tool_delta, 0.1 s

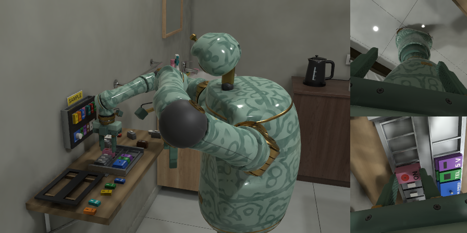R -270 658 1385, 0 100 0, 96 0 -27, 41. L -6 455 929, 0 100 0, -15 0 99, 110. Base. Camera 1567, 1 35 94, 100 -2 0

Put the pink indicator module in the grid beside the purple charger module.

R500500513500500500489 L500500500 B500500500
